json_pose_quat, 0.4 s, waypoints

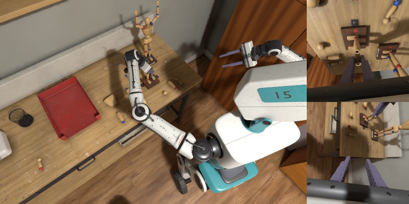R 476 -157 225, 50 50 -71, 79 8 61, 50. L 639 240 115, 17 -48 -86, 94 34 0, 19. Base. Camera -29 505 1040, 43 -19 -88, -36 -93 2
{"right": {"position": [0.476, -0.157, 0.225], "rotation": [0.050, 0.565, 0.732, 0.379], "gripper": 0.050}, "left": {"position": [0.639, 0.240, 0.115], "rotation": [0.214, 0.556, 0.789, -0.151], "gripper": 0.019}, "base": [0.000, 0.000, 0.000]}

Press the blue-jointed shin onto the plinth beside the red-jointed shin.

{"left": {"position": [0.639, 0.240, 0.112], "rotation": [0.213, 0.557, 0.789, -0.148], "gripper": 0.000}}
